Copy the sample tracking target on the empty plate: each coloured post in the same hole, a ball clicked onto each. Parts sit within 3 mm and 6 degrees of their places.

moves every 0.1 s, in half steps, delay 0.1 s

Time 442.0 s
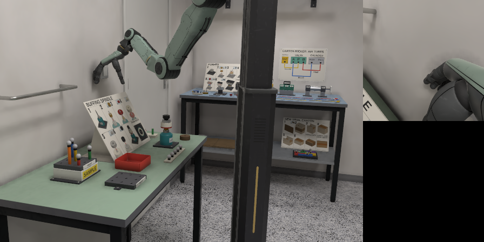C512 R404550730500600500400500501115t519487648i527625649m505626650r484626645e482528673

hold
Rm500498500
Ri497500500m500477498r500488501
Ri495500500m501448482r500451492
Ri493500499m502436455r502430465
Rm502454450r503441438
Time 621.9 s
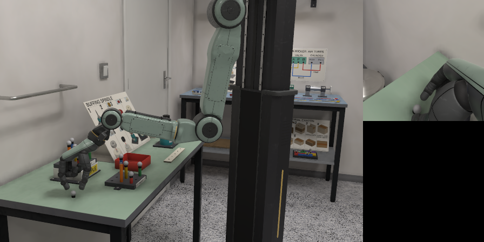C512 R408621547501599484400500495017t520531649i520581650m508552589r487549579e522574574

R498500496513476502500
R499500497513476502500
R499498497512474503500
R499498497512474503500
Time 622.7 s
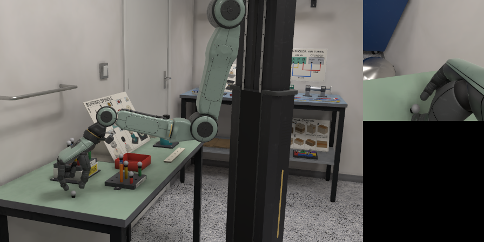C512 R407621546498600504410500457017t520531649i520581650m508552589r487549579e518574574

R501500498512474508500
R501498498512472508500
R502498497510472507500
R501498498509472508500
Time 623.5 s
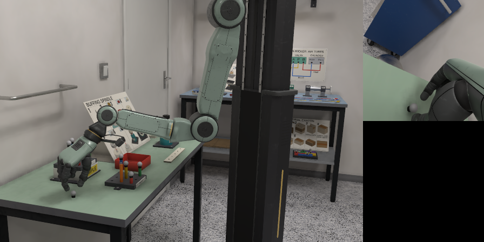C512 R408620546480597516436500423017t520531649i520581650m508552589r487549579e519574574

R503500499508470513500
R503498499507470514500
R504498501507468514500
R503500502506468513500
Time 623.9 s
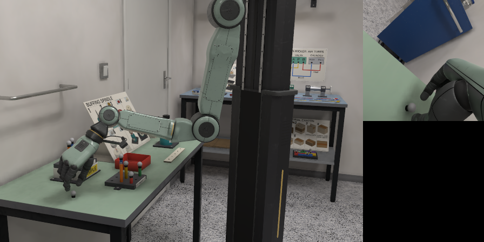C512 R408620546465592516459500409017t520531649i520581650m508552589r487549579e521574575

R502500501504468515500
R502500501504468515500
R502500501503470514500
R502500501501476513500
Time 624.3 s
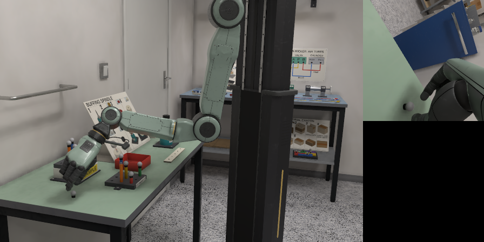C512 R407620546451587509482500402017t520531649i520581650m508552589r487549579e522574575

R502502501502484508500
hold
R500500500500498500500
hold
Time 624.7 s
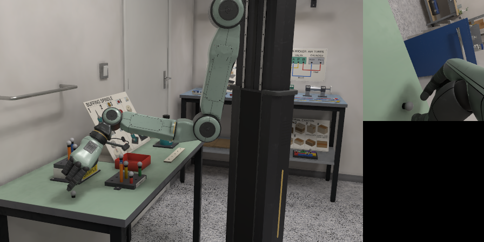C512 R408620546448585505490500401017t520531649i520581650m508552589r487549579e522574576

hold
R497514501
R497528501
R497530501
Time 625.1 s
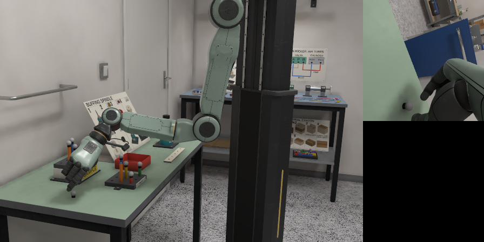C512 R407623546448585505490500401017t520531649i520581650m508552589r487549579e521574576

R500524500
R502512501
hold
R500500500
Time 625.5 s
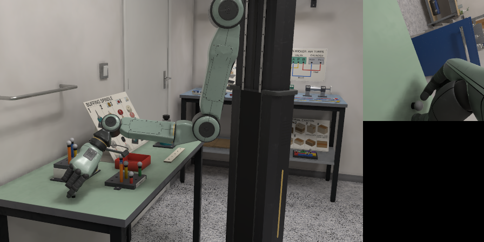C512 R407626546448585505490500401017t520531649i520581650m508552589r487549579e522574576

Rt500502500i500499500
Rt500505500i500496500
Rt500505500
Rt500505500i501495500
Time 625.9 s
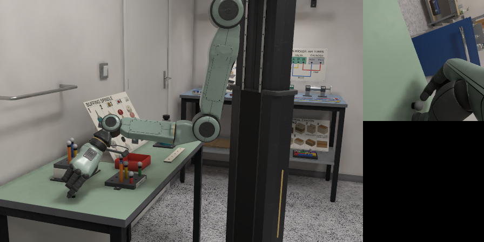C512 R407626546448585505490500401011t520535649i520578650m508552589r487549579e522574576

Rt500504500i501495500
Rt500504500
Rt500504500i500496500
Rt500504500i500496500
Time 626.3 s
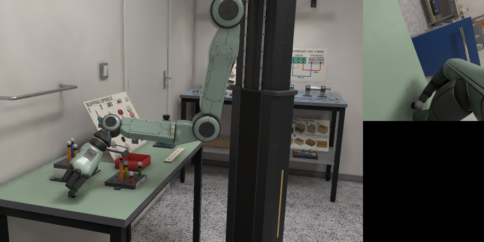C512 R407626546448585505490500401005t520539649i521574650m508552589r487549579e522574576

Rt500502499i500498499
Rt500505498i501495498m500500498r500500498
Rm500500496r500500496
R500502500t500506499i501494499
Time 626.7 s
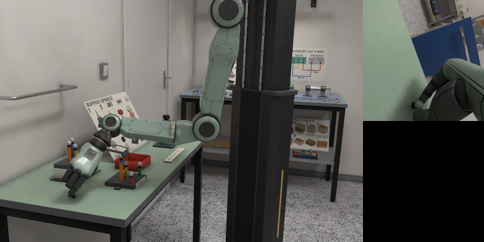C512 R407626546448585505490500401003t519540648i521573650m508552586r487549576e522574576

Rm500500496r500500497
R500502500m500500496r500500497
Rt501506498m500500496r500500497
Rt501507498m500500496r500501497
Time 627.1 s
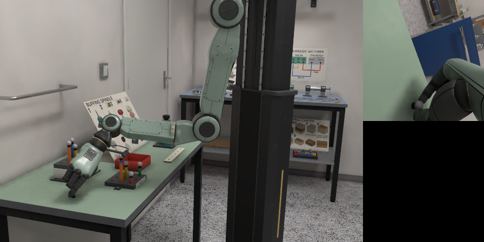C512 R407626546448585505490500401003t519540649i521572650m508552581r487549573e522574576

Rm500500497r500501497
R500500500m500501497
R500494500i501494498r500501498
R502484501
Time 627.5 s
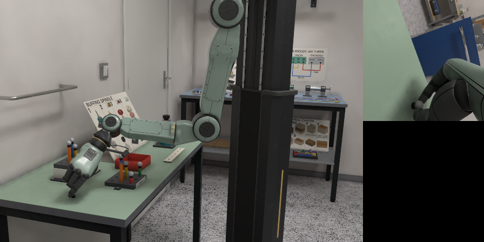C512 R407626546448585505490500401004t519540648i521573650m508553578r487550570e522574576

R512468508500498500500
R524460518500496500500
R546460535497490501500
R567464551496486499500
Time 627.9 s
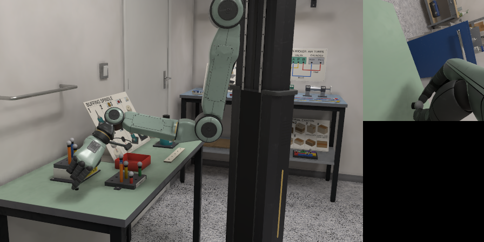C512 R413618550447585502494499400004t519540648i521572650m508553578r487551569e526575576

R574462559498486499500
R572458558498486499500
R572454558498486499500
R571454556498486499500
